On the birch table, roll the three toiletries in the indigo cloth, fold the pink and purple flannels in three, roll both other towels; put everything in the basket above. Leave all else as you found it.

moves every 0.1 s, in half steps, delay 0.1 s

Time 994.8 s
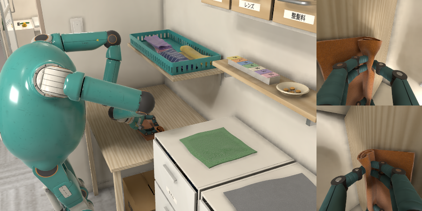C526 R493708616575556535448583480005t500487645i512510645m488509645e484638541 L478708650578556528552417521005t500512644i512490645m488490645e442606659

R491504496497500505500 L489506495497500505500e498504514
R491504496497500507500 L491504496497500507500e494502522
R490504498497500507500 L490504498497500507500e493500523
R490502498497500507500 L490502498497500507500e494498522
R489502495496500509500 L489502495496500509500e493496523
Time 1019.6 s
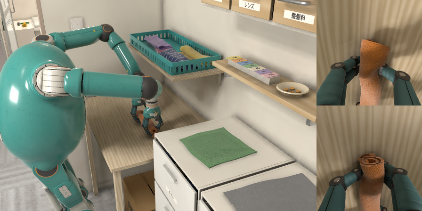C526 R490713615499600504407500462008t500487644i512513645m488512645e488624544 L475713648502600497592499538011t500515644i512487645m488487645e432603684

Rm500491497 L500498500i500509497m500509497
R498498499 Lt500488495
R498496499m500491497 L500496500m500509497
R500494500i500490497 L500494500t500488495i500509497
R500492500t500512496 L499494502
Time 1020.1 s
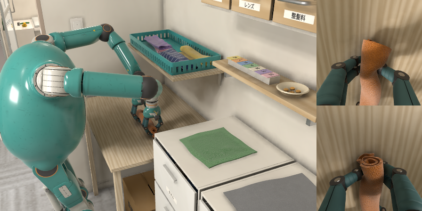C526 R490712615499600504407500462007t500487643i512512645m488511645e488623544 L475712648501600497592500538009t500514644i512488645m488489645e431602684

R498488499t500512495m500491497 L499490502i500509497m500508497
R496484498501500498500 L498484499501500498500
R495478497t500513495i500490496m500490497 L496478498
R493474497501500498500 L495472497501500498500t500487495i500509497
R490472498501500498500 L495470497501500498500
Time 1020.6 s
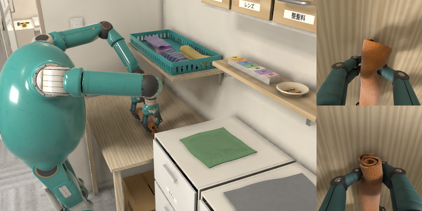C526 R489707614500600505407502462007t500487644i512512646m488511646e488620542 L474707648503600497592499538009t500514644i512488645m488489645e430598685

R492472498501500498500t500513494i500489496m500490496 L494472499501500498500
R495476497501500498500m500489496 L496478500501500498500m500509497
R495484497501500498500e503482499 L496484498501500498500i500510496
R496492500 L498490499501500498500
Rt500514494
